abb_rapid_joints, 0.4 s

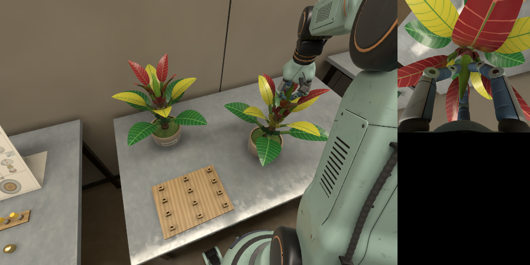R joints 33 16 97 -2 55 -62, 408 -295 363, 3 -13 -99, 87 50 -5, 15, tips 0 -13 145, 15 9 146, -14 8 146. Torso joints 288. Base. Head -20 53. Camera 42 184 811, 57 -21 -80, -34 -94 0
MoveAbsJ [33.4,16.2,97.0,-2.2,55.5,-61.8], vmax, fine, tool0;
g_MoveTo 15.2;
Set_thumb [0.0,-13.4,145.1];
Set_index [15.1,8.8,145.6];
Set_middle [-13.7,8.1,145.9];
Set_torso [288.0];
Set_base [0.0,0.0,0.0];
Set_head [-20.1,52.8];

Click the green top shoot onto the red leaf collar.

MoveAbsJ [33.3,17.2,98.1,-2.1,53.3,-61.7], vmax, fine, tool0;
g_MoveTo 23.7;
Set_thumb [1.0,12.6,128.2];
Set_index [-20.6,-9.7,115.7];
Set_middle [20.8,-11.6,115.6];
